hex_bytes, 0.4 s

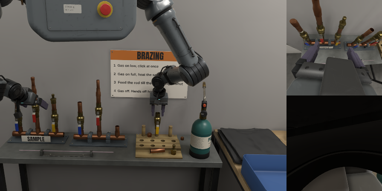R 94 567 1397, 0 97 26, 100 0 1, 42. L -496 466 1211, 14 62 77, 98 0 -18, 94. Base. Camera 1472, 1 32 95, 100 -3 0

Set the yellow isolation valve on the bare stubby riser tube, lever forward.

7FE8088008018007FBFFF800800800800800800000800800800
